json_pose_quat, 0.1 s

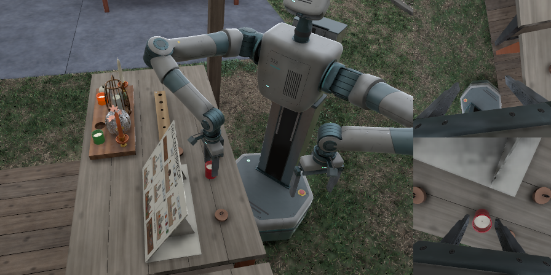R 546 -40 56, -1 0 -100, -49 -87 0, 70. L 464 349 146, 0 2 -100, 74 -67 -2, 128. Base. Camera 1237 485 1065, -56 -45 -70, -63 77 2
{"right": {"position": [0.546, -0.040, 0.056], "rotation": [0.001, 0.968, -0.252, -0.004], "gripper": 0.070}, "left": {"position": [0.464, 0.349, 0.146], "rotation": [0.011, -0.913, -0.407, -0.005], "gripper": 0.128}, "base": [0.000, 0.000, 0.000]}

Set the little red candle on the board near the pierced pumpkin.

{"right": {"position": [0.546, -0.040, 0.050], "rotation": [0.001, 0.968, -0.252, -0.002]}, "left": {"position": [0.462, 0.349, 0.146], "rotation": [0.011, -0.913, -0.407, -0.004]}}
